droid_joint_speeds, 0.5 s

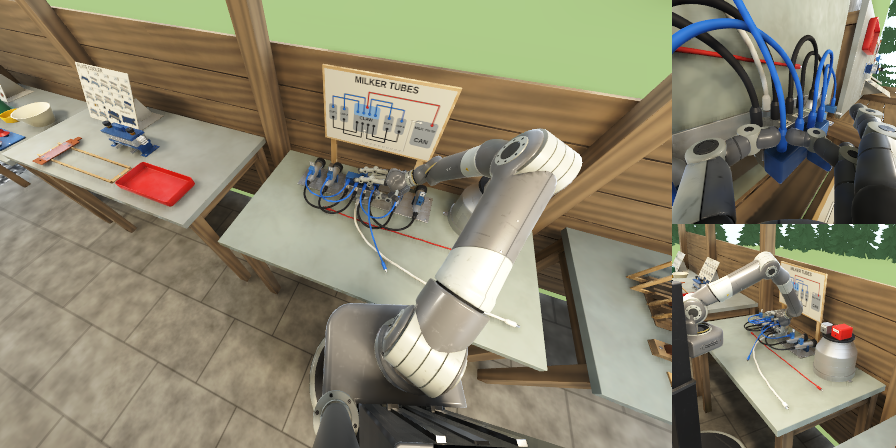R joints 37 56 27 92 26 52 -135, 690 25 126, 24 72 -65, 23 61 76, 5, tips 0 -16 156, 30 94 177, 0 12 159, -30 95 176. Torso joints 826. Base. Head 2 56. Camera 8 160 863, 56 2 -83, 3 -100 0

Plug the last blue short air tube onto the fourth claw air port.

[0.04, -0.05, 0.04, 0.13, 0.05, -0.08, -0.03, 1.00, 0.000, 0.000, 0.000, 0.000, 0.000, 0.000, 0.000, 0.000, 0.000, 0.000, 0.000, 0.000, 0.000, 0.001, 0.000, -0.001, 0.00, 0.00]
